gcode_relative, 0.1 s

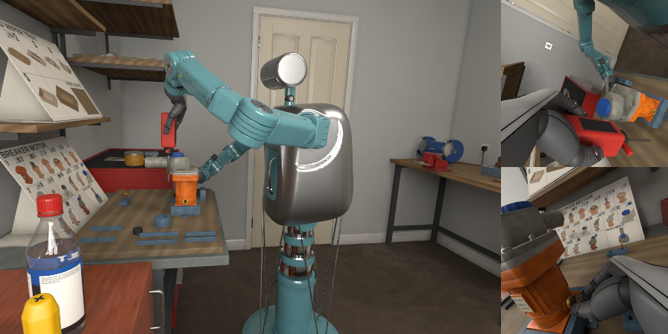R 458 -18 66, 4 89 -46, 100 -5 0, 0, tips 15 37 125, 16 56 127, 6 44 66. L 504 146 324, 39 -11 -91, 21 98 -3, 36, tips 16 -21 124, 22 -72 125, 5 -71 126. Base. Camera 420 1113 392, -18 -97 -19, -98 17 3

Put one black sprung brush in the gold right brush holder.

T1 M100 (thumb) 0.1 -1.4 0.1
T2 G91 G1 X0.0 Y0.0 Z0.0 A0.0 B0.0 C0.0 S21.1
